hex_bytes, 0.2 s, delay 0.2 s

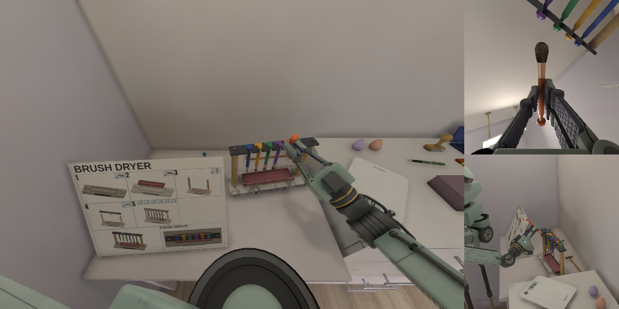R 157 268 303, -62 -36 70, -75 53 -40, 10. Base. Camera 563, 0 71 71, 100 0 0

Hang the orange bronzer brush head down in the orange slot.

A0F75B7879B69809E6F26800800800
